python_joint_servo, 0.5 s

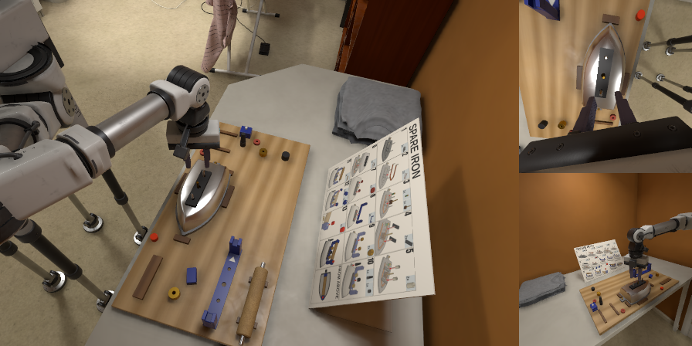R joints 62 110 -80 136 -70 83 143, 557 54 147, 0 -1 -100, -93 -36 0, 34. Torso joints 599. Base. Camera 786 -374 752, -10 59 -80, 96 27 7
arm.servo_j([1.077, 1.915, -1.403, 2.374, -1.215, 1.449, 2.501])
arm.gripper.move(0.034)
torso.move(0.599)
base.move(0.000, 0.000, 0.000)

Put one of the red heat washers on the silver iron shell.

arm.servo_j([0.917, 1.830, -1.362, 2.390, -1.247, 1.527, 1.934])
